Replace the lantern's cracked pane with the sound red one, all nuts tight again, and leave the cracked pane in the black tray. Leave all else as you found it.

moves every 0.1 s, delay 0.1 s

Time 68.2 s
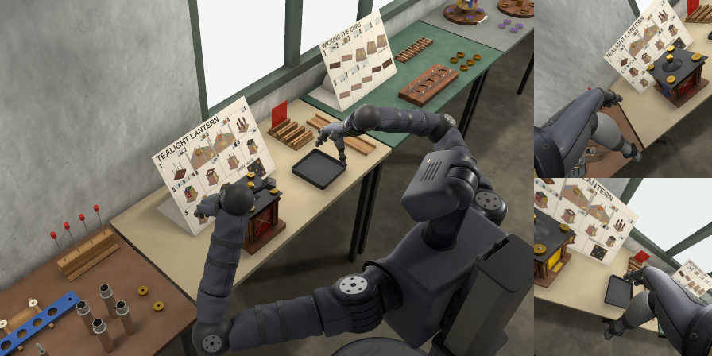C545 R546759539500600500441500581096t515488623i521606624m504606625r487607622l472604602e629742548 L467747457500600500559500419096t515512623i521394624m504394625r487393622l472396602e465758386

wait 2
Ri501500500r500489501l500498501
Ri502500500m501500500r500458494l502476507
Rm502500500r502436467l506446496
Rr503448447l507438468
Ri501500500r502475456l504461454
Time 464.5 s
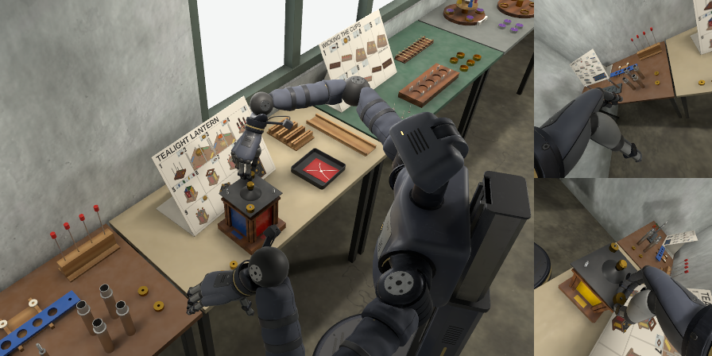C545 R483774533500600501445501416017t515531624i524564625m506562625r490541564l479539557e568729580 L472734391500600500597500474096t515512623i521394624m504394625r487393622l472396602e515745334

R500499500500541500500t501509498i499494499m500495499l501501498
R500500500500540501500t501511497i499493498m500494498r500500497l500500498
R500500500500540501500l500500498e501487498
R500500500500541500500r500501497l500500498e494483495
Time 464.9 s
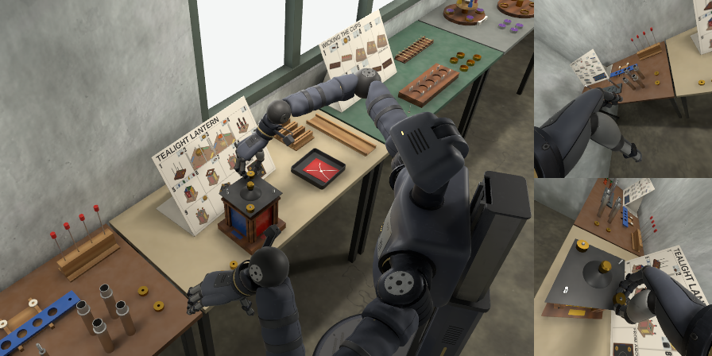C545 R483774533500600501410501457017t515531624i524564625m506562625r490541561l479540555e575723582 L472734390500600500597500474096t515512623i521394624m504394625r487393622l472396602e515745334

R500500500500542500500l500501498
R500500500500546500500
R499500501500550500500r500501498l500501498e467484482
R499500501500553500500
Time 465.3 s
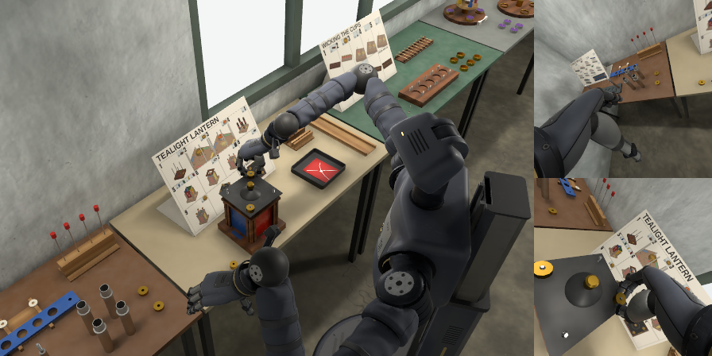C545 R483774533500600500401500517016t515531624i524564625m506562625r490541558l478541552e569717579 L472734390500600500597500474096t515512623i521394624m504394625r487393622l472396602e515745334

R499500501500554500500
R499500501500555500500t501513496m500496498r500501499e458491470
R499500501500555500500
R500500501500555499500e464488464
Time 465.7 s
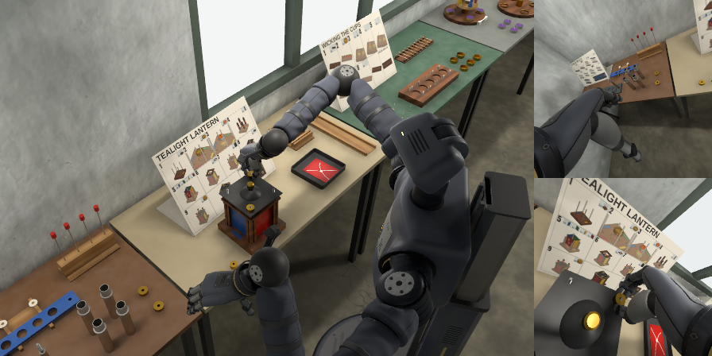C545 R483774533500600500442500581016t514530624i524563625m506561625r490542557l478541551e552712568 L472734390500600500597500474096t515512623i521394624m504394625r487393622l472396602e515745334

R500500501500554499500e470481462
R500500501500555499500e474482462
R500500501500553500500t504513497i499496499m500497499e479488467
R500500501500543500500e485494476
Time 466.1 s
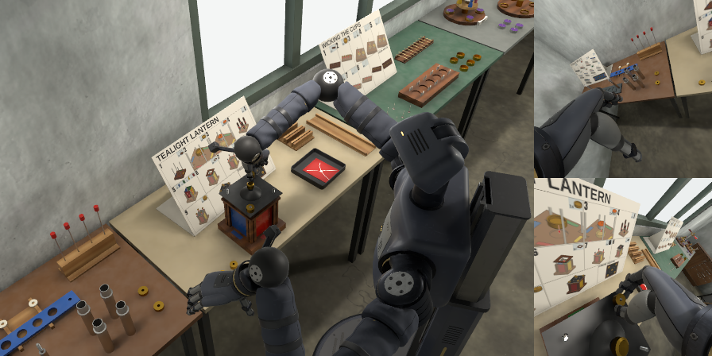C545 R483774533500600500529500596016t512530624i524562625m506560625r490543556l478541551e539706553 L472734390500600500597500474096t515512623i521394624m504394625r487393622l472396602e515745334

R500500502499531500500
R500500502499516500500t505514496
R500500502499505500500
R500500501499501500500
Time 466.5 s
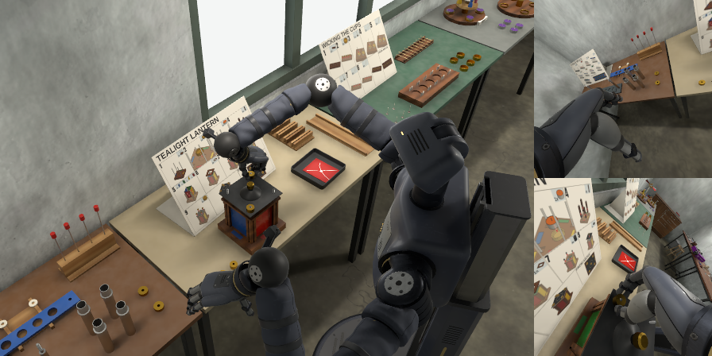C545 R483774533500600501569499573017t512530624i524562625m506561625r490543556l478541551e534705546 L472734390500600500597500474096t515512623i521394624m504394625r487393622l472396602e515745334

Rt506514497
R500500501500500500500
hold
hold
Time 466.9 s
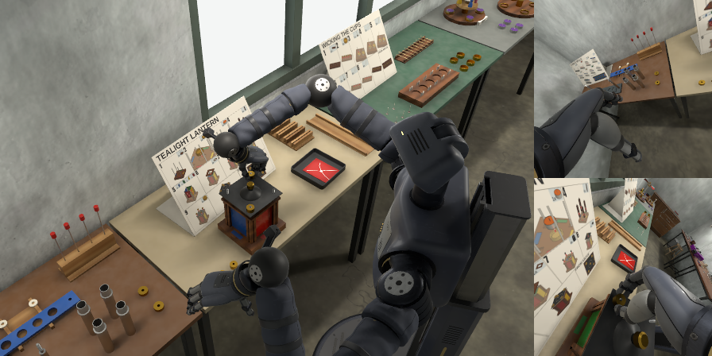C545 R483774533500600502569499572017t513530624i524562625m506561625r490543556l478541551e534705546 L472734390500600500597500474096t515512623i521394624m504394625r487393622l472396602e515745334

hold
R500500502498497500500t505511497i499496499m500497499
R500500502498493500500t502504499i500499500m500499500
R500500502499484500500t500499500i500501500m500501500
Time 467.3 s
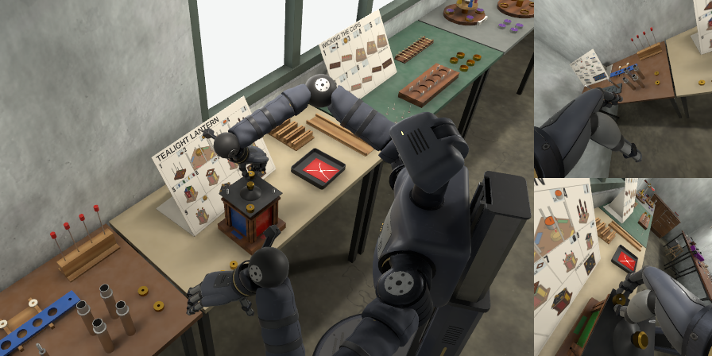C545 R483774533500600501568499573017t513530625i524563625m506561625r490543556l478541551e534705546 L472734390500600500597500474096t515512623i521394624m504394625r487393622l472396602e515745334

R500500502499473500500t500498500i500502500m500502500
R500501501499461500500t500498500i500504500m500504500
R500501500499451500500t499497500i500505500m500504500e521488518
R500500500499447499500i500502500
